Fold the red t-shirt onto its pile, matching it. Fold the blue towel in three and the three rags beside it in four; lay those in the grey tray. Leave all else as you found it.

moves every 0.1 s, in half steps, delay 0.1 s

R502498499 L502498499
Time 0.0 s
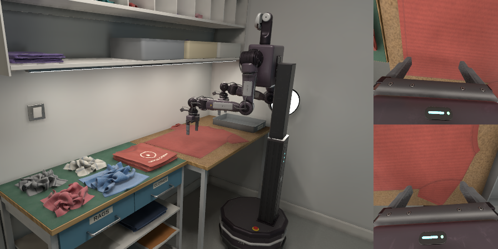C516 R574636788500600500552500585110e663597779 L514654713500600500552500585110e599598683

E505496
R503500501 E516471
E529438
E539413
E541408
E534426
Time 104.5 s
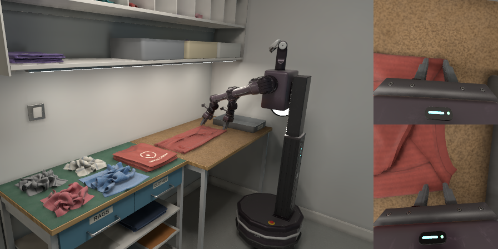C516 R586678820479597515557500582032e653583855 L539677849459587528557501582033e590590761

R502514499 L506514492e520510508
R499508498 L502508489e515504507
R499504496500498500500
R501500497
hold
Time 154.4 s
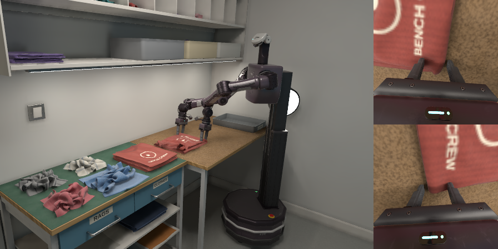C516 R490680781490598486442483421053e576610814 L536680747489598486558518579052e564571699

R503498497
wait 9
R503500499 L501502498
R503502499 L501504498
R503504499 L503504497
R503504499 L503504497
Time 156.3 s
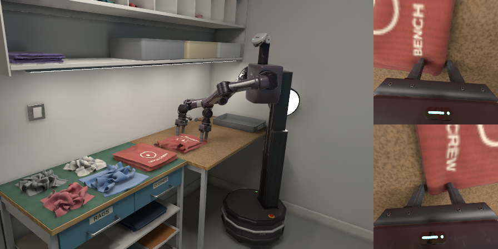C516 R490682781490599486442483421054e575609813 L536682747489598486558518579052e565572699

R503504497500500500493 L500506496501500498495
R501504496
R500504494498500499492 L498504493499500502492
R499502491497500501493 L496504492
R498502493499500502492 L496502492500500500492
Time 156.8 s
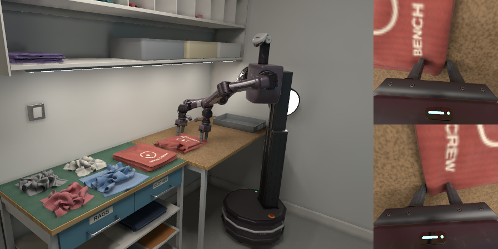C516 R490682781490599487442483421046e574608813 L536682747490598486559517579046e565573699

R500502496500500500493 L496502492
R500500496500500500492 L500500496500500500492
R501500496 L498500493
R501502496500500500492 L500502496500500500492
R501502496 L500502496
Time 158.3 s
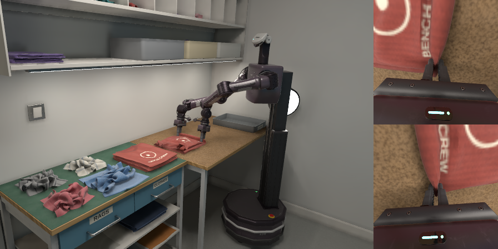C516 R487682777489598485442482421008e572606811 L534682744489598486559518579010e565572697

R503504497501500498497
hold
R503504499500500500500 L499506497502500501497
L501506498502500501497
L501506498500500500497
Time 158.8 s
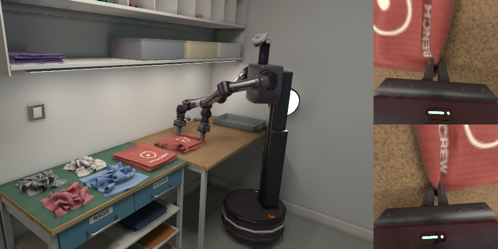C516 R487682777490598486442483420008e572605810 L533682743489598486559518579009e565572697

hold
L501506498500500500497
R503500497 L501504498
R503492497499500502500 L501496496500498500497
R501482496497500503500 L500486496497498501500
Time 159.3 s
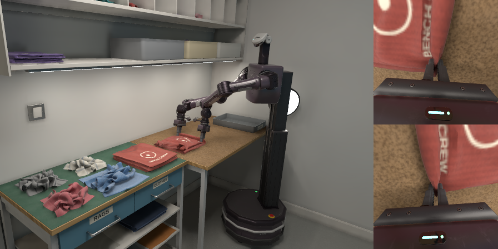C516 R487682777489598486442482420007e572605810 L533681743489598485559518579008e565572697

R501468496494500504500 L500474494496498505497
R500458494492500505500 L500464494493498506500
R500456494488500508500 L499458491488500508500
R500456494485500512500 L499458491485500512500
R500458494483502511500 L497458490482500513500e497476526
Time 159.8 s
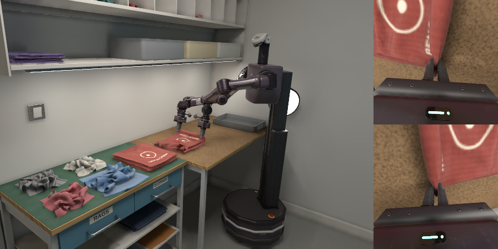C516 R486673775484596478444473422007e575609812 L532673742484596478556527578008e564568697

R498460493483502511500 L496458492482500513500e496466539
R499460491482500513500 L497458490483502511500e497462542
R500458494482502513500 L496460488483502511500e499468536
R506458496485506512500 L499460487484506513500e500466530
R510460497485508512500e511512500 L499460485484508513500e502462529
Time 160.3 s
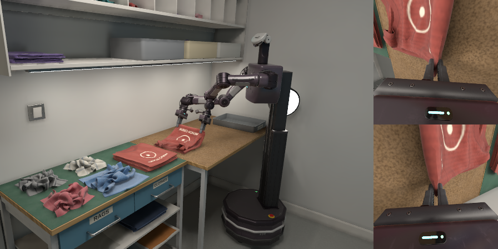C516 R486662774472589464446454429007e580613814 L531662739473589464554545571008e563559705

R511460498485510512500e529522498 L498460482485508512500e502468522
R511460500486510514500e534524495 L499462485485508512500e504474518
R511460498486510514500e531522497 L499462487484510513500e505468525
R511458500485510512500e527516497 L499460485484510513500e509464529
R511460500485508512500e525516496 L499460485485508512500e509470522
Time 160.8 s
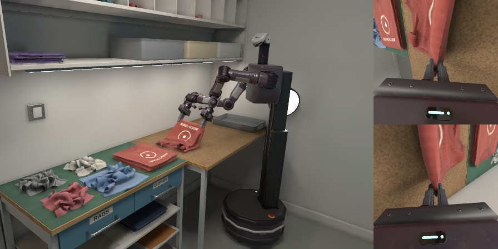C516 R488651774459579456446439441007e589620813 L530651735459579455553561559008e564549712

R511460500487508512500e527516495 L499460485485510512500e505478515
R515462501489512513500 L497462484487512512500e505478508
R517462500490514511500 L495464483491514512500e509464510
R522464499491516512500 L497466484491514512500e512458513
R523466502493516512500 L495466483491516512497e511464506
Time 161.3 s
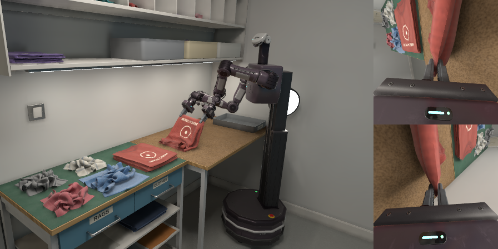C516 R491641774445569453448428454007e599625811 L528641731445569453552572546008e566540716

R522466504492516510500 L495466483492516510500e507474498
R520464503492516510500 L495466483492516510500e507474494
R521466501494516511500 L495466483493516512500
R523466502493518512500 L495466483493516512500
R523464502491518512500 L497464484492516510500
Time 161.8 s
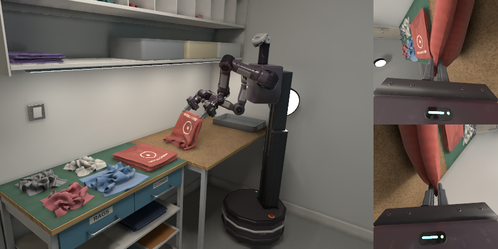C516 R497632775432560458450420467007e612629811 L526632728432560458550580533008e569531716

R523466502492516510500 L497466486492516510500
R518470503494514511500 L496470488492514510500
R516476504495512509500 L498476489495512509500
R512482502495508507500 L499482491496508505500
R508488501 L500490494497504503500
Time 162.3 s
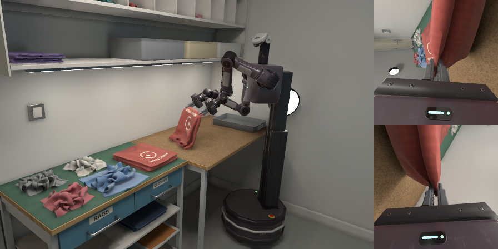C516 R502624776422551465453414479007e623631815 L525624724422551464547586522008e571526714

R504494501499502502500 L501494498499502504500
hold
R503498499 L503498499
hold
hold
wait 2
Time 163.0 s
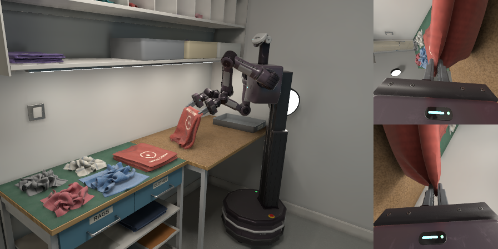C516 R502623776421550465454414480007e625631816 L525623724421550465546587521007e571525714

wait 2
R503494499 L503496499
R503486499e498488493 L503486499e501486498
R503472499e498472493 L503474497e501472498
R503460499e496462499 L503462497e499462497
R503450499e492460499 L504452500e502454494
R503448499e491460497 L503448499e503452492
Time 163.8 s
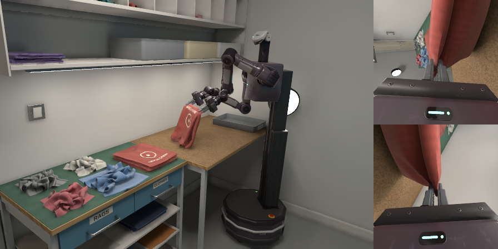C516 R502618776421550465454413480007e625626815 L525618724421550465546586521008e571520714

R502454501e492460497 L503454499e500456494
R503458499e496460499 L503458499e499460497
R503460499e496460499 L503460499e499460497
R503462499e497460501 L503464499e498464499
R503460499e496460500 L504460500e498462499
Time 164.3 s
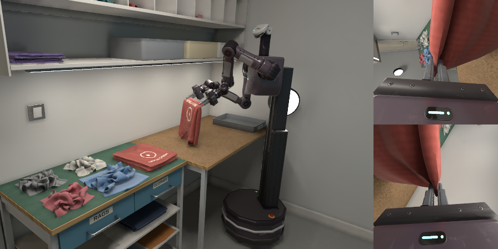C516 R502605776421550465454414480007e624615814 L525606724421550465546586521008e572507714

R503460499e496460500 L504460500e501460498
R503458499e496460500 L503460499e499462497
R503458499e496460500 L503460499e499460497
R503460499e498460499 L503462499e499462497
R503466499e499460502 L503466497e497466501
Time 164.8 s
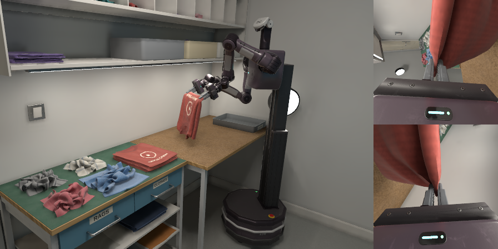C516 R502595776421550465454414480007e624604814 L525595724421550465546586521008e572497714

R503476499e502464505 L503476497e496474505
Re501480503
L503496499
L503496499
hold
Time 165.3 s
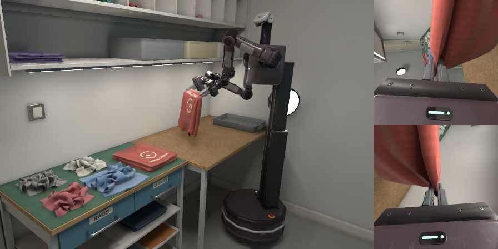C516 R502590776421550465454414480007e625597815 L525590724421550465546586521008e571492715

hold
hold
R504496500
hold
hold
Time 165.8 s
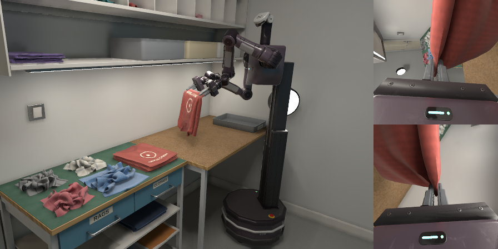C516 R502590776421550465454414480007e625598815 L525590724421550465546587521008e571491715

hold
hold
hold
R505496498499504502500 L501496496500504500500
R510492497499506502500 L498494493499506502500
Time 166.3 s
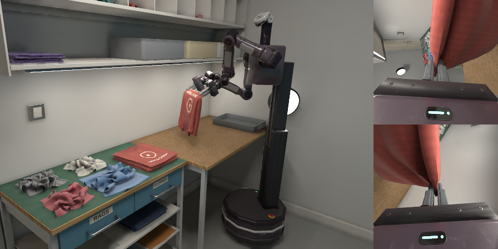C516 R502590777421550466454413480007e625598815 L525590724421550465546586521008e571491715

R512490496499510504500 L497492490499510504500
R515488495499512504500 L495490490499514504500
R518486496500514504500 L492488488499514504500
R521488495500516506500 L490488488499516504500
R521486495498518506500 L490486488498516506500
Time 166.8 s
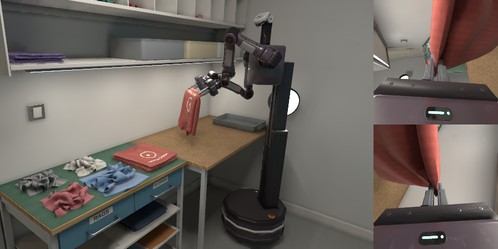C516 R506587776416547474455412485007e628597822 L522588722416548474546588515007e572488711

R520488497498518506500 L492486486498516506500
R518486496498516506500 L492488488499518504500
R520488497499516504500 L492488488499518504500e507486452
R520488497499516504500 L493488489498514506500e505488453
R518492498499514504500 L495490490499512504500e507490458
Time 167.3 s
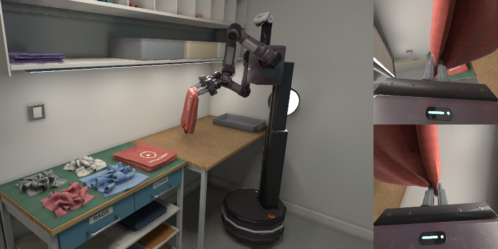C516 R511584775411544486457410493007e624595831 L519585719411544487544590506007e574484701

R513494500499510504500 L498492493499508504500e505492463
R508494501499508502500e481500493 L500492496499506502500e506496472
R506496500
hold
hold
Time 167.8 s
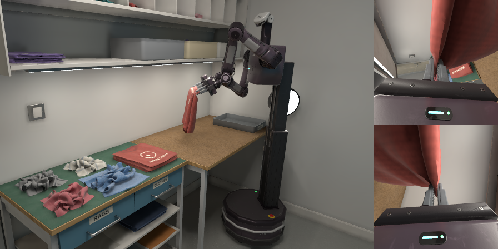C516 R513583774410542492458409496007e619595830 L517583717410543492543590504007e575482693

L504498501499500502500
L504498500
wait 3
L504498501
hold
L504500501
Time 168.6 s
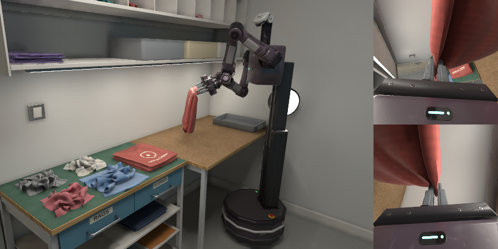C516 R513583774410542493458409496007e619595830 L518583717410542492542591504007e575482693

hold
hold
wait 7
B500502499
B500506496
B500512492
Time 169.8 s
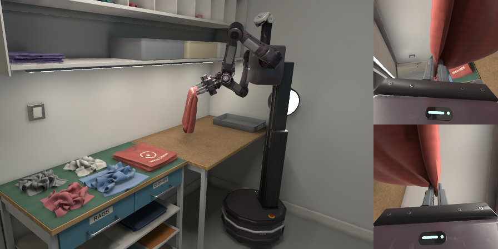C516 R513584774410542493458409497007e619595830 L518584717410542492542591503007e575482693

B501518487
L505498493 B501525482
B501531478
B502537474
B502542470
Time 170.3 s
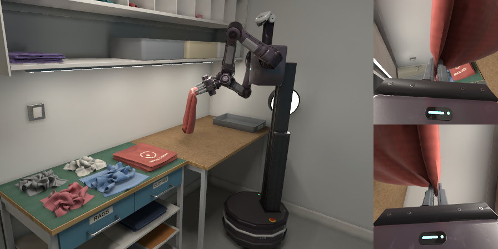C516 R515583770409542498458409499007e624595820 L516584713409542498542591501007e572482686

R502498499 B502547467
B503551464
B504555461
B503558458
B503561457
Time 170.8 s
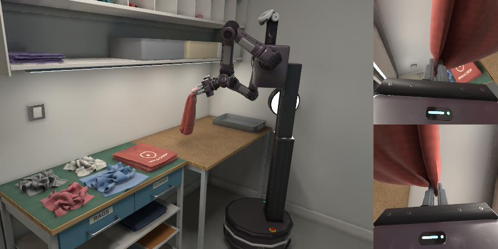C516 R518583761410542511458409505007e632595797 L511583704410542511542591495007e563482670

B504562456
B505563455
B504564454
B504564454
B504564455
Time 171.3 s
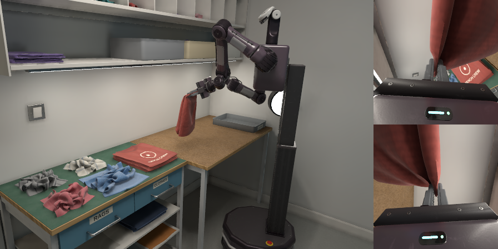C516 R519584749413542527460409512007e638595765 L503584694413542526540591488007e548482652

B504562456
B504560457
B503557459
B503553462
B503549465
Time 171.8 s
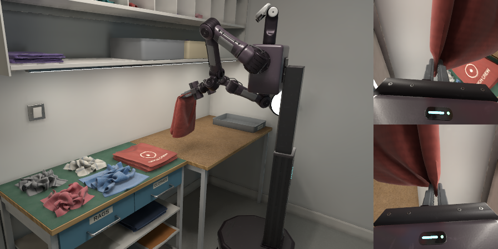C516 R519583737419542541462409518007e639595733 L493584686419542540538591481007e531482637

B503545468
B502541471
B501535475
B501529479
B501523483
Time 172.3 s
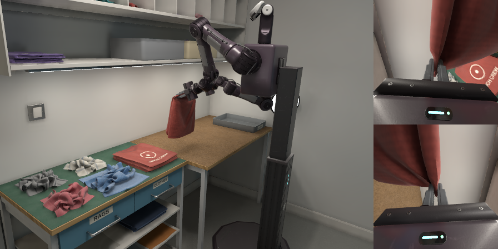C516 R517583729424542550465409523007e636595710 L486584681424542549536591477007e518482628

B500517488
B500510493
B500505497
B500506499
B499513500
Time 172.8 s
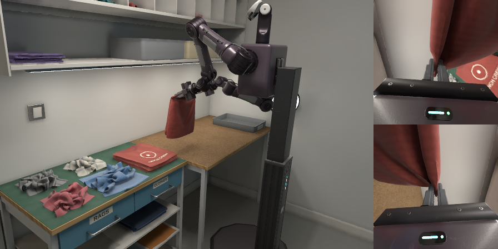C516 R517583727426542552465409524007e635595702 L484584680426542552535591476007e513482625

L502498495500500500500 B499524500
B499534500
B498543500
B498549500
B498554500
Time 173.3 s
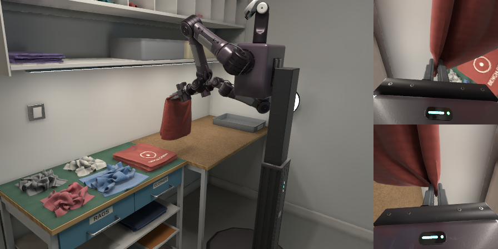C516 R508584713425542552466409524007e626595690 L475584666426542552535591476007e505482612

B498557500
B497559500
B497558500
B498557500
B498553500
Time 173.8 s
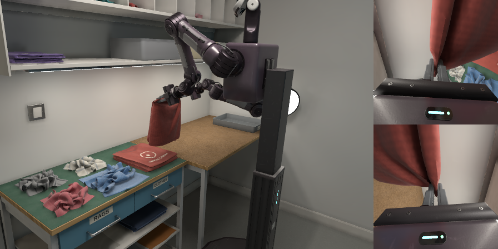C516 R491583686426542552465409524007e610595663 L458584639426542552535591476007e488482586

B498548500
B498541500
B499534500
B499525500
B499515500
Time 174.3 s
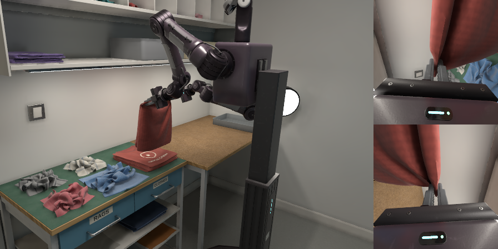C516 R477583665426542552465409524007e596595642 L445584618426542552535591476007e474482565

L506498504
hold
hold
hold
hold
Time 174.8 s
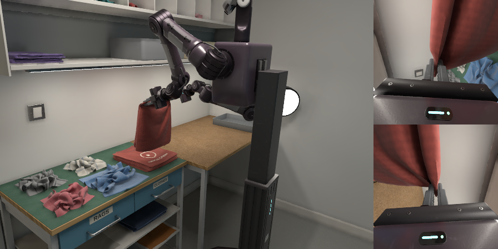C516 R477584665426542552466409524007e595595639 L445583618426542552535591476007e473482562

hold
hold
hold
hold
hold
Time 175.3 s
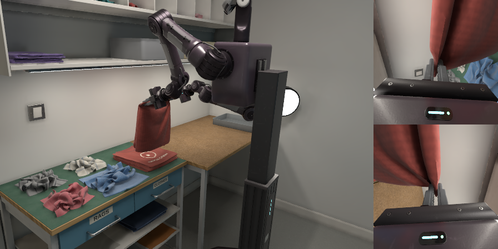C516 R476583664426542552465409524007e594595639 L444584617426542552535591476007e472482561

hold
hold
hold
hold
hold
hold
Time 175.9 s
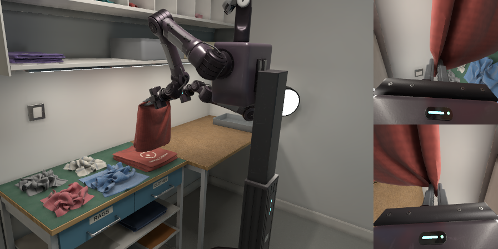C516 R477583664426542552465409524007e594595639 L444584617426542552535591476007e472482562

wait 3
R495498504 L495498504e496502495
R485500512 L486498514e490504489
R474500522 L476500521501500502500e484510484
R468500528501500502500 L469502528e478516480
R461500535 L465502533e475520477
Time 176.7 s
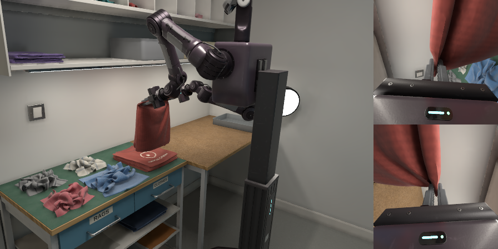C516 R473584667426542552465409524007e592595640 L441584620425542552534591476007e470483559

R458500538501498502500 L460500537501500502500e473524478
R458500538501498502500 L460500537e474530480
R460498537 L460498537501500502500e474532481
R458498536 L460498537501500502500e475536483
R458498538501498504500 L460500537501500502500e477540489
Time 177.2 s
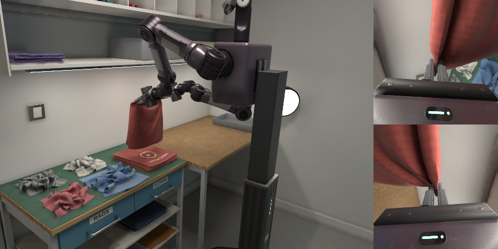C516 R461584678425541552466409523007e585595640 L429584631425541551534591477007e463491553

R456500539 L458500538501500502500e480540492
R458500538 L458500538501500502500e483540493
R458500538501500502500 L460502537501500502500e484544497
R458502536 L458502536e487544498
R454504533501500502500 L456504532501500502500e487548500
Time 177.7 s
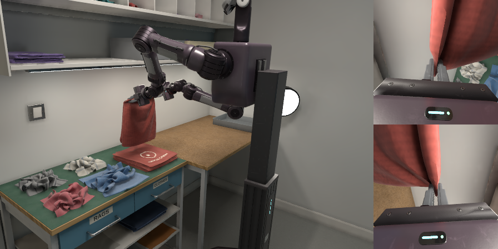C516 R449585689424539551467408522007e574593641 L417585642424540551533592478007e457502550

R454506531 L454506531e491548503
R454506531501500502500 L453506529e493548505
R454506531 L454506531501502502500e496548512
R454506531 L454508531e502540525
R454506531501500502500 L454508531501500502500e511532532
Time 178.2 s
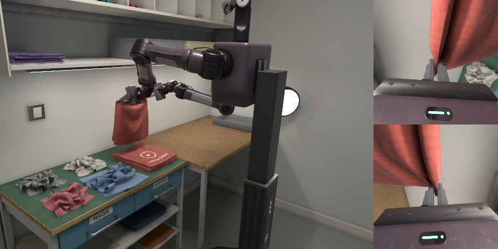C516 R435587699423539551468408521007e561588643 L403587652423539551532592478007e455514550

R454506531 L454504533e509542533
R456506530 L458506532e511546532
R461506527 L462506526e514538535
R467502522501500502500 L467502520503500501500e517528536
R480502515 L479502514
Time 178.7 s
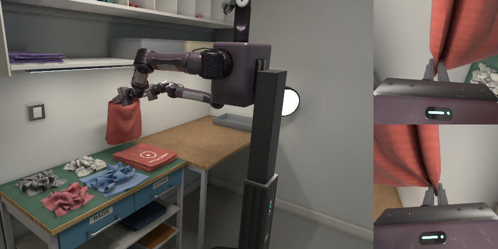C516 R421590708423538551469407521007e549579647 L390590661423538551532592478007e457523558

R488498508 L488498508
L497498503
R502496499
hold
hold
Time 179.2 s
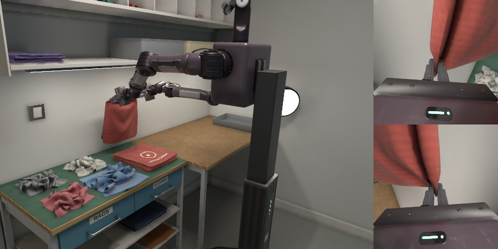C516 R417591711423537552469407521007e545575648 L386591664423538551532593479007e459526561

hold
L503498497
R504498501
hold
R506496500
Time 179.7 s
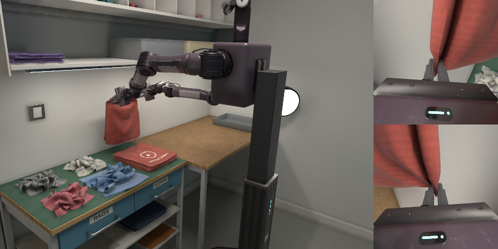C516 R417591711423537552469407521007e545575648 L386591664423538551532593479007e459526561

hold
hold
hold
hold
hold
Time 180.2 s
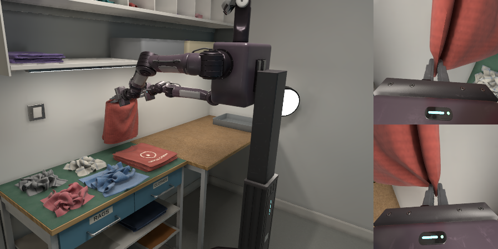C516 R417591711423537552469407521007e545575648 L386591663423538551532593479007e459526561

hold
hold
hold
hold
hold
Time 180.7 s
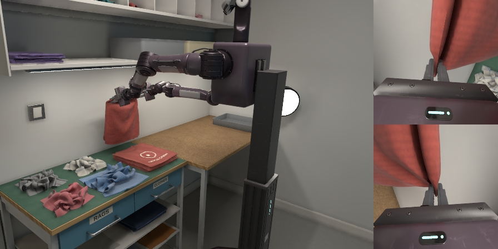C516 R417591711423537552469407521007e545575648 L386591663423538551532593479007e459526561

hold
hold
hold
R507504495 L506504494
R510512492 L510512492
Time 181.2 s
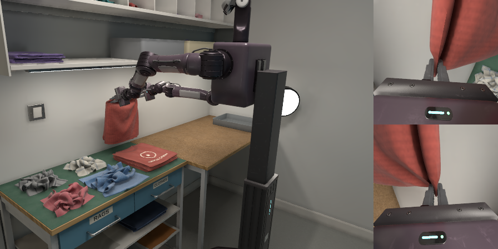C516 R418591711423537552469407521007e545575648 L386591663423538551532593479007e459526561

R516520490 L513520489
R519524487 L517524488
R521530486 L521530486
R522532484 L524532483
R528530482 L528528482
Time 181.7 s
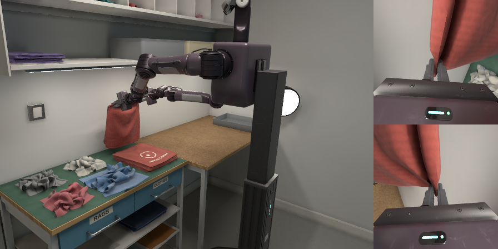C516 R421598708423537552469407521007e548579647 L390598661423538551532593479007e458528560

R531524481499500498500 L531524479498500501500
R533524480 L534524477497502499500e495520485
R534524477497500499500 L534524477e495518487
R534524477497500499500 L533524478499500498500e498510488
R533524480497502499500 L531522479497500497500
